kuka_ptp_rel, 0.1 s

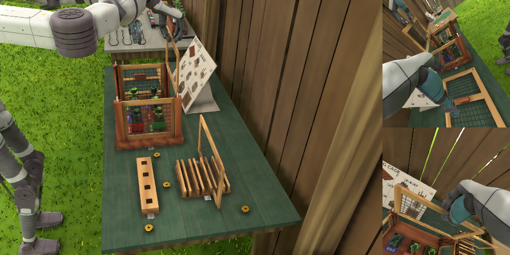R joints 96 29 -84 95 52 -79 69, 787 -8 429, 6 1 -100, 100 -3 6, 3, tips 21 46 153, 34 68 154, 9 69 154. L joints 51 60 -35 83 102 -85 -69, 641 455 276, 0 0 -100, -17 99 0, 119, tips 22 14 152, 30 -130 154, 6 -130 154. Torso joints 564. Base. Camera 569 -1377 939, 18 79 -58, 98 -20 3

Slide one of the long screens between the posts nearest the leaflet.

R: PTP_REL {A1 -0.24, A2 0.00, A3 -0.07, A4 -0.05, A5 -0.22, A6 0.17, A7 0.05}
R: GRIP(0.5)
L: PTP_REL {A1 0.02, A2 -0.03, A3 -0.01, A4 -0.05, A5 -0.01, A6 -0.02, A7 -0.02}
